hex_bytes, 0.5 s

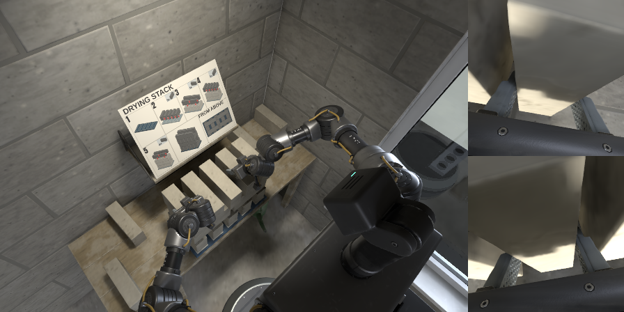R 64 1079 671, -42 78 46, -74 0 -68, 60. L -141 1078 483, -43 78 46, -73 0 -68, 60. Base. Camera 2068, 5 83 56, 100 -5 0

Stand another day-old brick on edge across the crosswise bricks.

81C80084B7F87F980553F81F8038467F87FF7FE53E800800800
